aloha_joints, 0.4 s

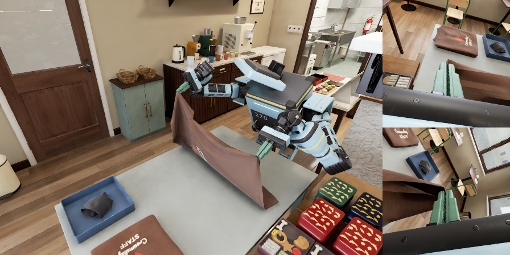R joints 120 37 -48 100 41 -88 -31, 659 -232 1251, 93 1 -38, 37 -26 89, 2. L joints 100 41 -39 108 37 -87 41, 657 271 1132, 88 0 -47, 0 -100 0, 2. Torso joints 373. Base. Camera 1288 586 1649, -56 -65 -51, -76 65 0
[1.738, 0.724, -0.682, 1.892, 0.641, -1.520, 0.717, 0.02, 2.087, 0.641, -0.838, 1.751, 0.720, -1.540, -0.540, 0.02, 0.373, 0.000, 0.000, 0.000]

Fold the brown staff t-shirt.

[1.709, 0.708, -0.698, 1.845, 0.606, -1.461, 0.705, 0.01, 2.049, 0.637, -0.852, 1.721, 0.688, -1.483, -0.546, 0.00, 0.373, 0.000, 0.000, -0.001]
